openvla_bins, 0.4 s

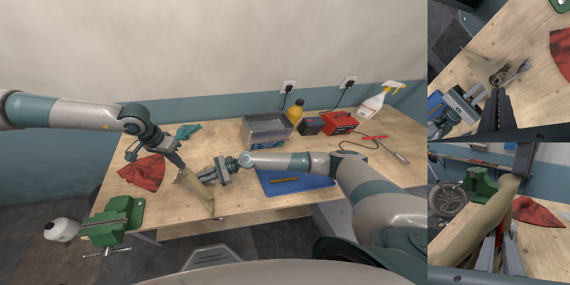R -88 179 665, -91 39 15, -21 -74 63, 14. L -132 92 579, 32 60 73, -88 -9 46, 3. Base. Head -8 48. Camera 1575, 0 -67 -75

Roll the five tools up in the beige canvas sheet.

128 128 128 128 128 128 8 127 128 125 126 129 127 7 128 128 128 128 128
